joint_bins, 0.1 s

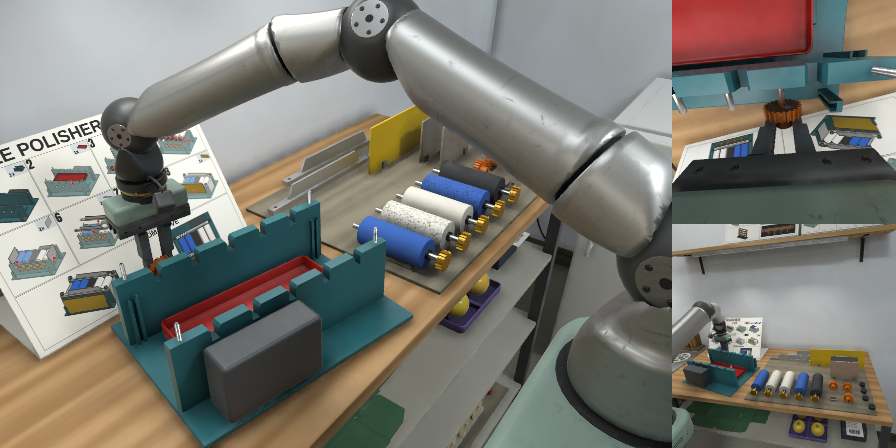R joints 10 65 40 64 -40 64 -138, 698 114 904, 0 0 -100, 20 98 0, 21. Torso joints 574. Base. Camera 36 516 1408, 52 -68 -52, -79 -61 0

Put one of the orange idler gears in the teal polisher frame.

128 127 128 132 128 126 130 1 128 128 128 128
